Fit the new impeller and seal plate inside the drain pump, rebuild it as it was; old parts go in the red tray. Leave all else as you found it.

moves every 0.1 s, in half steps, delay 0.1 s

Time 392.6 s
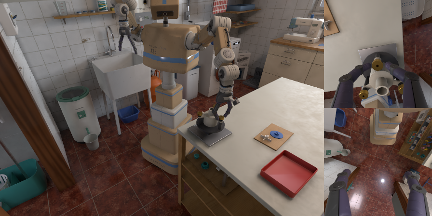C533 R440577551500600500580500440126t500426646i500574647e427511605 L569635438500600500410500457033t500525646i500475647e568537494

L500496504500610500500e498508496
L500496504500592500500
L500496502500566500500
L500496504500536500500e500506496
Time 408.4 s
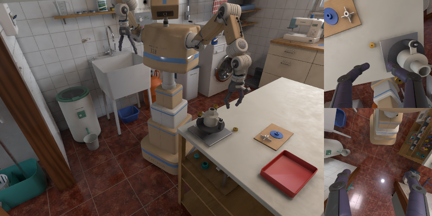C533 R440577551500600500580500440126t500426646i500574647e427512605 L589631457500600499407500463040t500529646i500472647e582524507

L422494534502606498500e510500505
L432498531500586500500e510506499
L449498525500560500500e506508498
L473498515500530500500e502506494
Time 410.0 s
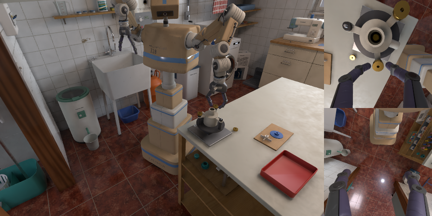C533 R440577551500600500580500440126t500426646i500574647e427511605 L569636465500600500417500556035t500526646i500475646e588529506

hold
Lt500494500i500505500
L500496502500502500500
Lt500494500i500505500
L500498504500496500500t500494500i500505500
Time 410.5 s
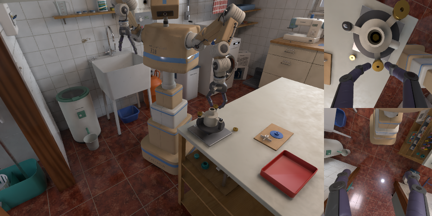C533 R440577551500600500580500440126t500426646i500574647e427512605 L569636465500600500417500556031t500524647i500476647e588529506

L500498504500476500500t500499499i500505500
L500496504500452500500i500505500
L500496502500422500500t500494498i500507498
L500496502500402500500t500487496i500513495
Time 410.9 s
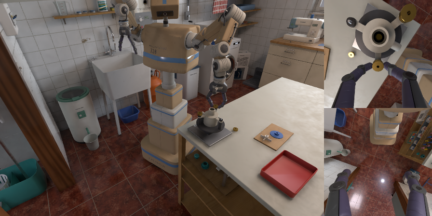C533 R440577551500600500580500440126t500426646i500574647e427512605 L569636465500600500409500541024t500521646i500480647e589530506

L498496504500392500500t500483494i500519491
L500496504500388500500i500519492
L500496504500390500500t500485495i500520492
L500496504500390498500t500486495
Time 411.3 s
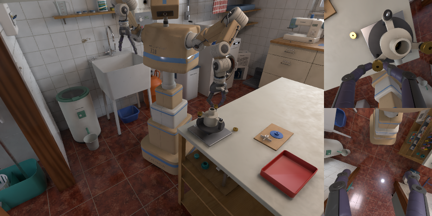C533 R440577551500600500580500440126t500426646i500574647e427512605 L569636465500600500403500476021t500518646i500481647e593533506

L500496504500390500500
L500496504500388500500
L500496504500388500500
L498496504500390500500
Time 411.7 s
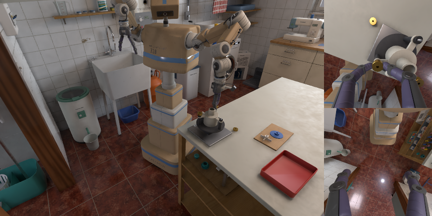C533 R440577551500600500580500440126t500426646i500574647e427511605 L569636465499600500451500413021t500518646i500481647e596537505

L498496504500390500500
L498496504500388500500
L498496504502390500500
L498496502502388500500
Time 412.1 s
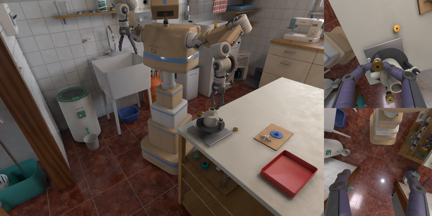C533 R440577551500600500580500440126t500426646i500574647e427512605 L569636465500600500530500404021t500518646i500481647e599541505

L498496502500388500500
L498496502498390500500
L498496502500390500500
L498496502500390500500
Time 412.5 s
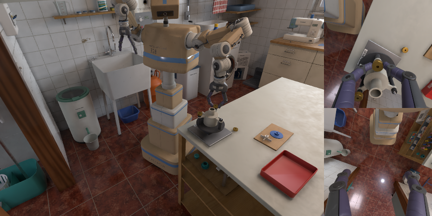C533 R440577551500600500580500440126t500426646i500574647e427512605 L569636466500600500594500467021t500518646i500481647e601544504

L498496502500388500500
L498496502500392502500e498502498
L498496500498390502500
L498494500498392500500e496498498
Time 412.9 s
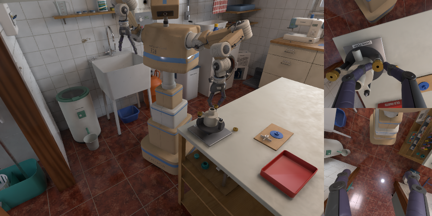C533 R440577551500600500580500440126t500426646i500574647e427512605 L569636466500600501589500546021t500518646i500481647e601546504

L498496500500412500500e492490498
L500496500500436500500
L500496500498464500500
L500496502498488500500
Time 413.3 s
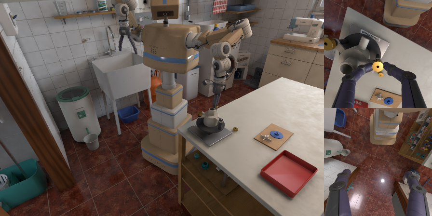C533 R440577551500600500580500440126t500426646i500574647e427512604 L569636466500600501543500590021t500519646i500481647e601545504

hold
hold
Lt500493498i500510497
L500496500500506500500t500499500i500501500
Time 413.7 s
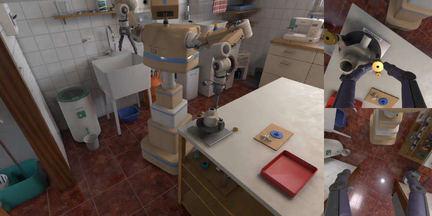C533 R440577551500600500580500440126t500426646i500574647e427512604 L569636466500600500538500593021t500519646i500481647e601546504

L500496500500526500500t500502500i500498500
L500496502498550500500t500504500i500496500
L500496504498580500500t500505499i500494499
L500496504500604500500t500505499
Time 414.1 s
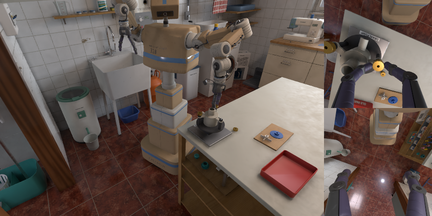C533 R440577551500600500580500440126t500426646i500574647e427512605 L569636465500600500560500580027t500522647i500479647e601545504

L498496502500614500500t500503500i500498500
L500496502500618500500t500501500
L500496504500616500500t500499500
L500496504498614500500
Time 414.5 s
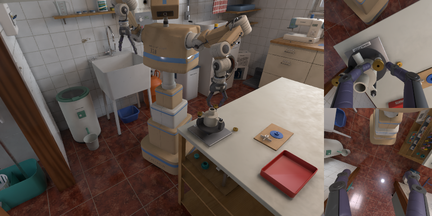C533 R440577551500600500580500440126t500426646i500574647e427512605 L569636465500600500598500519034t500526646i500475646e599542505

L500496504498618500500
L500496504500616500500
L500496504500616500500
L500496504500618500500
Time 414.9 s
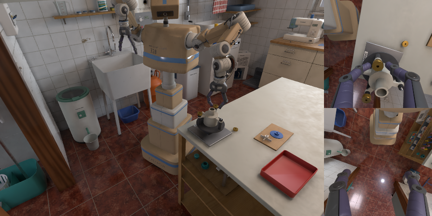C533 R440577551500600500580500440126t500426646i500574647e427512605 L569636465500600500572500430033t500525646i500475647e597538505

L498496504498614500500
L498496504498614500500
L500496502500616500500
L500496502500618500500
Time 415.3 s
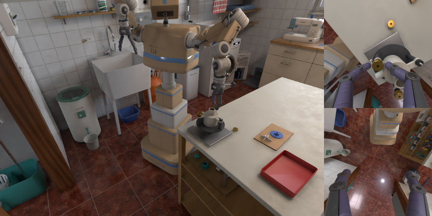C533 R440577551500600500580500440126t500426646i500574647e427512605 L569636465500600500506500400033t500525646i500475647e593534506

L500496502498616500500
L500496504498616500500
L500498504500614500500
L500498504500616500500
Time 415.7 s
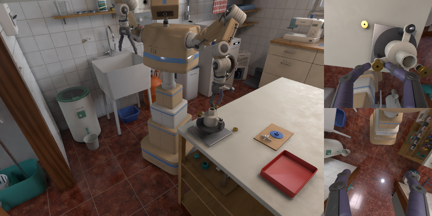C533 R440577551500600500580500440126t500426646i500574647e427512605 L569636465500600500428500431033t500525646i500476647e589530506

L500496502500618500500e488494499
L500496504500612500500e498502498
L500496504500590500500e502504498
L500496504500566500500
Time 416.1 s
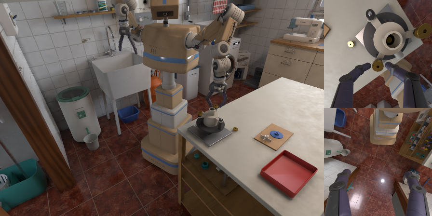C533 R440577551500600500580500440126t500426646i500574647e427512605 L569636465500600500401500517033t500525646i500476647e587528506

L500496502500536500500
hold
hold
hold
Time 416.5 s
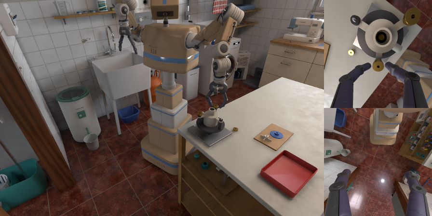C533 R440577551500600500580500440126t500426646i500574647e427512605 L569636465500600500408500539033t500525646i500476647e586528506

Lt500495500i500505500
hold
Lt500495500i500505500
L498496504498496500500t500499500i500505500
L498496504498476500500i500505500
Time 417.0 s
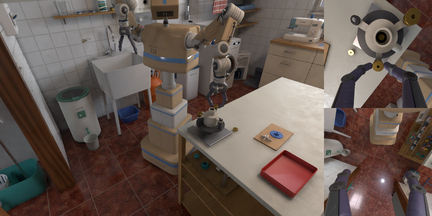C533 R440577551500600500580500440126t500426646i500574647e427512605 L569636465500600500408500538024t500521646i500480647e586528506

L500496504500452502500t500496499i500505498
L500496504500420502500t500491497i500513495
L498498504500396500500t500486495i500519492
L498496504500388500500i500519492
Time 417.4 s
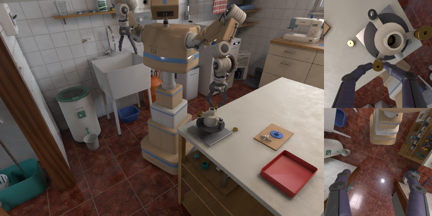C533 R440577551500600500580500440126t500426646i500574647e427512605 L569636465499600500400499495022t500520646i500481647e589529506

L498496504500386500500t500487495i500520492
L500496504500386500500
L498496504500384500500
L498496504500386500500
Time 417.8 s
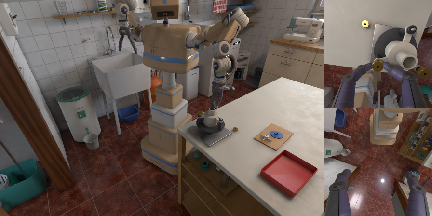C533 R440577551500600500580500440126t500426646i500574647e427512605 L569636465500600500437499422021t500519646i500481646e593533506

L498496504500384500500
L498496502500384500500
L498496502500386500500
L498496502500386502500
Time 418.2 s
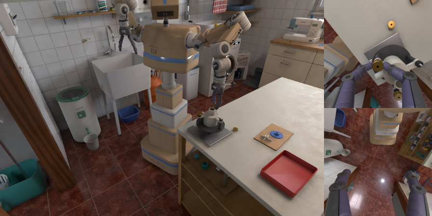C533 R440577551500600500580500440126t500426646i500574647e427512605 L569636465500600500518500402021t500519646i500481646e597537506

L498496502500386502500
L498494502500386500500
L498496502500384500500
L498496502500382500500
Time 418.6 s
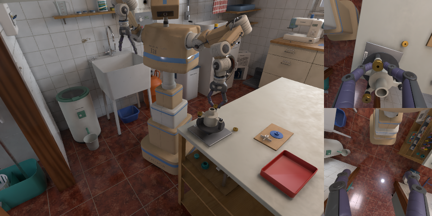C533 R440577551500600500580500440126t500426646i500574647e427512605 L569636466500600500586500448021t500519646i500481646e599541505

L498496502500386500500
L498496502500384500500
L498494502500384502500
L500496502500382502500
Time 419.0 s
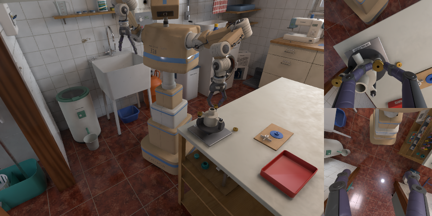C533 R440577551500600500580500440126t500426646i500574647e427512605 L569636466500600500595500531021t500519646i500482646e601545504

L500496502500386500500e496498498
L500494502500384500500
L500496502500388500500e496496498
L500496502500406500500
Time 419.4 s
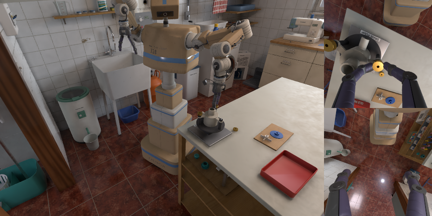C533 R440577551500600500580500440126t500426646i500574647e427512605 L569636466499600500540500592021t500519646i500482646e601546504

L500496502500434500500
L500496502500462500500
hold
hold
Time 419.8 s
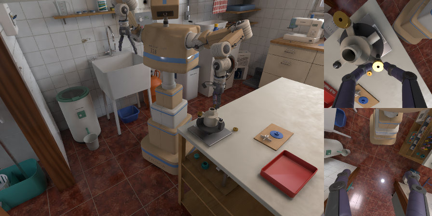C533 R440577551500600500580500440126t500426646i500574647e427512605 L569636465500600500499500600021t500519646i500482646e602546504

hold
Lt500493498i500510497
L500496504498506500500t500499500i500501500
L500496504498524500500t500502500i500498500
L500496504500548500500t500504500i500496500
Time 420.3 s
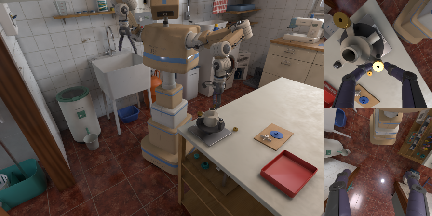C533 R440577551500600500580500440126t500426646i500574647e427512605 L569636465499600500503500600023t500520646i500481647e602546504

L500496502500580500500t500504500i500496500
L500496504500602500500i500496500e486480499
L498496504500612500500
L498496504498616500500
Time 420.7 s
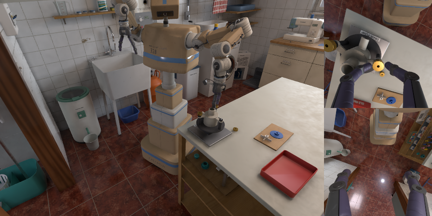C533 R440577551500600500580500440126t500426646i500574647e427512605 L569636465500600500560500580031t500525646i500477647e601544505

L500496504498614500500i500499500
L500496504500614500500
L500496504500614500500
L500496504498616500500
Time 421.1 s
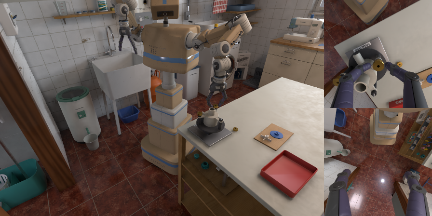C533 R440577551500600500580500440126t500426646i500574647e427512605 L569636465499600500600501508032t500525646i500476647e598540505

L500496504498614500500
L500496504500616500500
L500496502500616498500
L500496502498616500500
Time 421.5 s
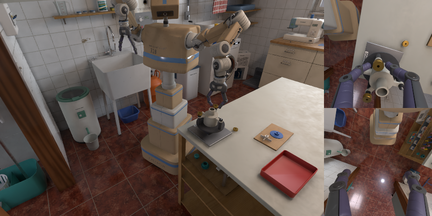C533 R440577551500600500580500440126t500426646i500574647e427512605 L569636465500600500571501430032t500525646i500476647e596536506

L500496504498612500500e478480501
L500496504498614500500
L500496504500616500500
L500496504500614500500
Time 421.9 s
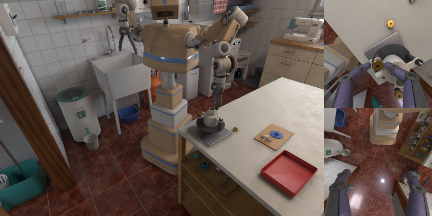C533 R440577551500600500580500440126t500426646i500574647e427512605 L569636465500600500506500400032t500525646i500476647e592532506

L500498504498612500500
L500498502498612500500
L500496502498612500500e488496497
L500496502500616500500e494500496
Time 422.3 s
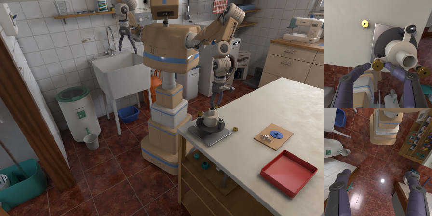C533 R440577551500600500580500440126t500426646i500574647e427512605 L569636465500600500422500437032t500525646i500476647e587528506

L500496504500614500500e498502496
L500496504498616500500e496500496
L498496504498614500500e498502498
L498496502498610500500
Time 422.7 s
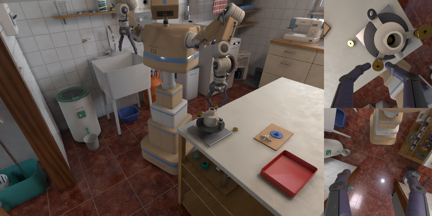C533 R440577551500600500580500440126t500426646i500574647e427511605 L569636466500600500400500506032t500525646i500476647e587528506

L500496502500594500500
L500496502500566500500
L500496504500534500500
L500496504500512500500
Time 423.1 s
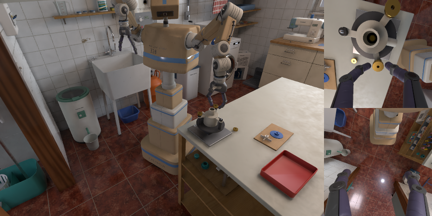C533 R440577551500600500580500440126t500426646i500574647e427512605 L569636465500600500428500569032t500525646i500476647e585526506

hold
hold
Lt500494500i500505500
hold
Lt500494500i500505500
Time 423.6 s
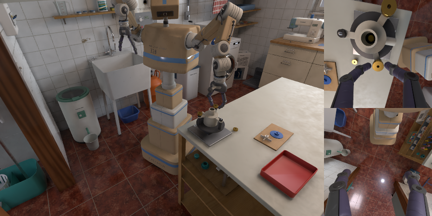C533 R440577551500600500580500440126t500426646i500574647e427512605 L569636465500600500429500571028t500522646i500477647e584526506

L500498504500496500500t500499500i500505500
L500498504500476500500t500498499i500502499
L500498502500450500500t500493498i500509497
L500496502500420500500t500488496i500516494
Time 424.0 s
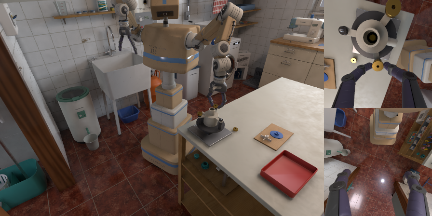C533 R440577551500600500580500440126t500426646i500574647e427512605 L569636465500600500425500566024t500520647i500480647e585527506

L500496502500400500500t500485494i500520492
L500496504500386500500
L500496504500384498500
L500496504500386498500t500486495
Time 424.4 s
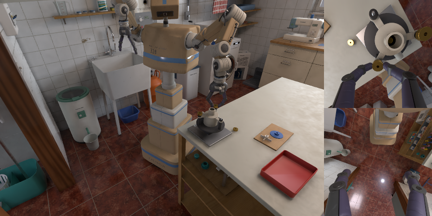C533 R440577551500600500580500440126t500426646i500574647e427512605 L569636465499600500400499493021t500519646i500481646e589530506

L500496504500384500500
L500496504500386500500
L500496504500386500500
L498494504500386500500
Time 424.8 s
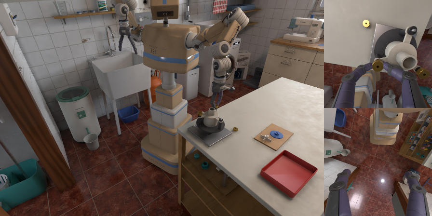C533 R440577551500600500580500440126t500426646i500574647e427512605 L569636465500600500440500420021t500519646i500481646e593533506

L498494504500384500500
L498496504500384500500
L498496504500386500500
L498496504500384500500
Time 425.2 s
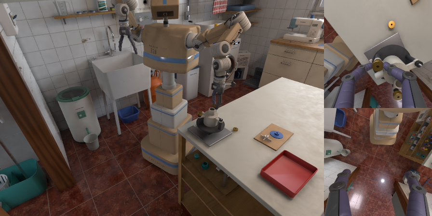C533 R440577551500600500580500440126t500426646i500574647e427512605 L569636465500600500520500402021t500519646i500481646e597537506

L498496502500386500500
L498494502500388500500
L498494504500386500500
L498496502500384502500
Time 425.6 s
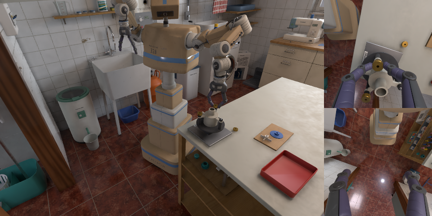C533 R440577551500600500580500440126t500426646i500574647e427512605 L569636465500600500586500450021t500519646i500481646e599541505

L498496502500386502500
L498494502500386500500
L498496502500386500500
L498496502500386500500e500504498
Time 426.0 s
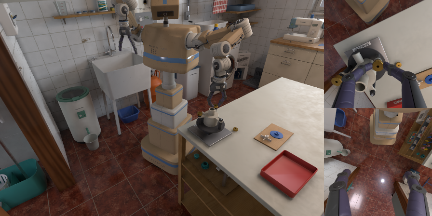C533 R440577551500600500580500440126t500426646i500574647e427512605 L569636466500600500595500531021t500519646i500481646e601545505

L500494502500382500500
L500494502500384500500
L500496502498390500500e496492500
L500496502498408500500
